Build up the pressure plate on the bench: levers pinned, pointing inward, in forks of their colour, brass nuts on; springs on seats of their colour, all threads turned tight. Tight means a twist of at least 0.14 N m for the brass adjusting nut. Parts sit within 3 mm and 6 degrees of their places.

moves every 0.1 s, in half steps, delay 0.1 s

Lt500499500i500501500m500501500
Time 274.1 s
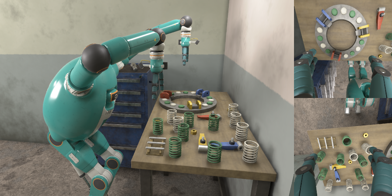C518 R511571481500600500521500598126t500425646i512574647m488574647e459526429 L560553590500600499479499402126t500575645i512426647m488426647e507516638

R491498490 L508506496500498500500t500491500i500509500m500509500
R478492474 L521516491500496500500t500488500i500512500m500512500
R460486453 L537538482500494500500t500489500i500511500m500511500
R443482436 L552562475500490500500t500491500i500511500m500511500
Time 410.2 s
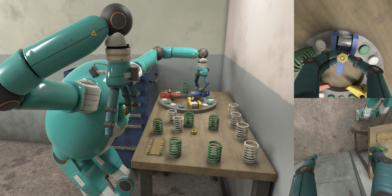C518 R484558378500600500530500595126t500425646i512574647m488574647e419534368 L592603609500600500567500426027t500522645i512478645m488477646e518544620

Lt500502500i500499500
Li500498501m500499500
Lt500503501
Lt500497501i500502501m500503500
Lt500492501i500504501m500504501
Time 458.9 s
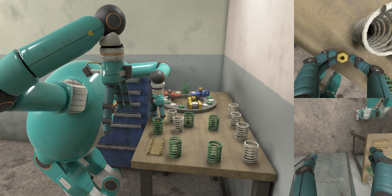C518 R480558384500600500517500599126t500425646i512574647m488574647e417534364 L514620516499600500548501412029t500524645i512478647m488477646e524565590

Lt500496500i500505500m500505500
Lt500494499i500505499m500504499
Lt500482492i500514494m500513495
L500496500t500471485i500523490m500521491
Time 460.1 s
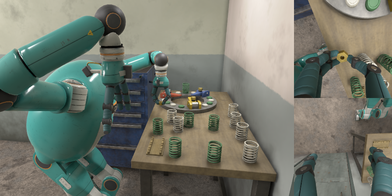C518 R480558384500600500517500599126t500425646i512574647m488574647e417534365 L520600538499600499592500460016t500517644i512482646m488486645e510550609

L532486619501404503500t500479490i500521491
L532488619502404501500
L534490620502404501500
L534490620502404501500t500480491i500521492m500512496
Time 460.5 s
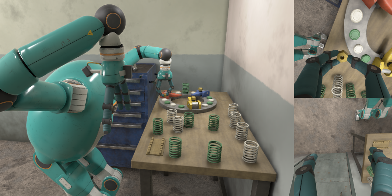C518 R480558384500600500517500599126t500425646i512574647m488574647e417534365 L527597564498600498595502532016t500517644i512482646m488486645e487542625

L533490622500406500500
L533490622500410500500e442484512
L532492614500418500500
L528498600500432500500t500481492i500520492
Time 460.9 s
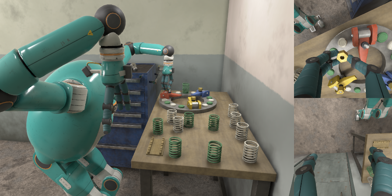C518 R480558384500600500517500598126t500425646i512574647m488574647e417534365 L534595590499600496552504585016t500517644i512481646m488486645e471537629

L521506576502452501500t500482492m500511496
L512510547502470501500i500519492
L507508522502486501500m500510496
L502502505501496498500
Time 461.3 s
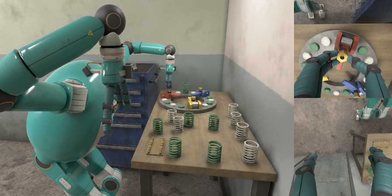C518 R480558384500600500517500599126t500425646i512574647m488574647e417534365 L538596604500600496523504597016t500517644i512482646m488486645e467536630

Lt500483493
hold
hold
L503502499
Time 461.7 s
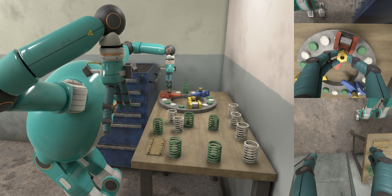C518 R480558384500600500517500599126t500425646i512574647m488574647e417534365 L538597605500600496521504598017t500517644i512482646m488486645e467536630

L505504498497500501500
L503506499
L501508498
L500510500
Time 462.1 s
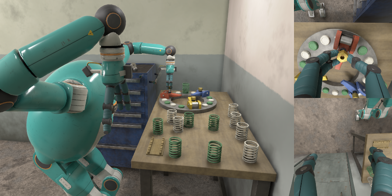C518 R480558384500600500517500599126t500425646i512574647m488574647e417534364 L539597605500600495521505598017t500517644i512482646m488486645e468536630

L500512500
L500512500
L500512500i500518493m500509497
L500510500
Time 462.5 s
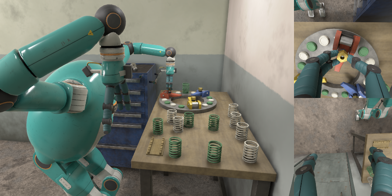C518 R480558384500600500517500599126t500425646i512574647m488574647e417534364 L539600605500600495521505598017t500517644i512482646m488486645e468536629

L500508500
hold
hold
L501500498500536500500
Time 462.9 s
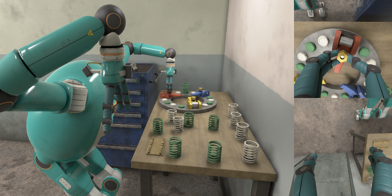C518 R480558384500600500517500599126t500425646i512574647m488574647e417534365 L539602605500600495521505598017t500517644i512482646m488486646e468536629

L501500498500576500500
L501500498499600502500
L501500498499612502500
L501500498500618500500
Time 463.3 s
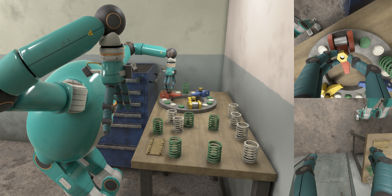C518 R480558384500600500517500599126t500425646i512574647m488574647e417534365 L539602604497600496571505571017t500517644i512482646m488486646e470537629

L499500497500620500500
L499500497500620500500t500484494m500508497
L499500497499620502500
L499500497499620502500
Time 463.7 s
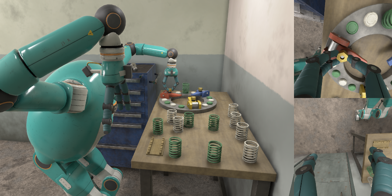C518 R480558384500600500517500599126t500425646i512574647m488574647e417534365 L539602604495600500599505489017t500517645i512482646m488486646e471537629

L499500497500620500500
L498500499500620500500t500485494i500517493e497504503
L498500499500620500500t500486494m500507497
L498500499499620502500
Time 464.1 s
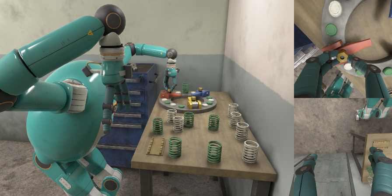C518 R480558384500600500517500599126t500425646i512574647m488574647e417534365 L538602604497600504554505416017t500517645i512481646m488485646e471538629

L497500501499620502500m500507498
L497500501500620500500
L497500501500620500500t500485494
L499500502499620502500m500508497
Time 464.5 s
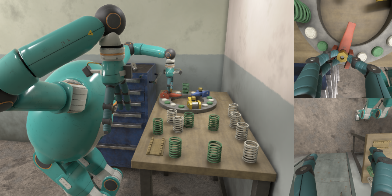C518 R480558384500600500517500599126t500425646i512574647m488574647e417534365 L538602604501600505468505405017t500517645i512481646m488485646e469537630

L499500502499620502500e488504504
L499500502500620500500
L501500503500618500500t500486494m500507497
L501500503499608502500
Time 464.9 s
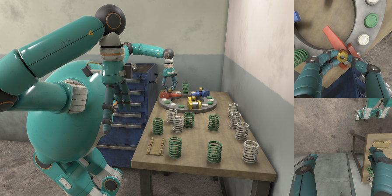C518 R480558384500600500517500599126t500425646i512574647m488574647e417534365 L538602604505600503406505465017t500517645i512481646m488485646e466537630

L501500503499590502500
L502500501500552500500
L500500500500518500500
Lt500484493i500518492m500508497
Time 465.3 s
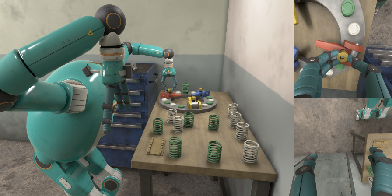C518 R480558384500600500517500599126t500425646i512574647m488574647e417534365 L538602605505600500402505517017t500518645i512482646m488486645e465536630

hold
Lt500488495i500514495m500506498
Lt500496499i500505499m500502500
Lt500501500i500499500m500499500
Lt500502500i500498500m500498500
Lt500503500i500497500m500497500
Lt500504500i500496500m500496500
Lm500496500
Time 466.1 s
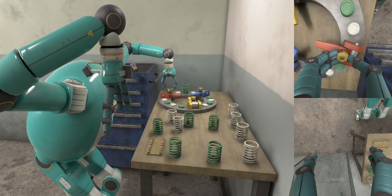C518 R480558384500600500517500599126t500425646i512574647m488574647e417534365 L538602605505600500402505518023t500521645i512479647m488483646e465536630

Lt500502500i500499500
Lm500497500
Lt500501500i500500499m500497500
L500500500500496500500i500499500m500497501
L503500499500468504500t500502501i500499500
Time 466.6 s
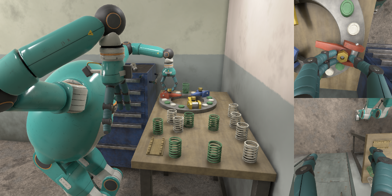C518 R480558384500600500517500599126t500425646i512574647m488574647e417534365 L538602605505600500402505517029t500523645i512477646m488478646e465536630

L504502495499434508500
L504502495497406507500
L501502498499390502500
L500500500500382500500
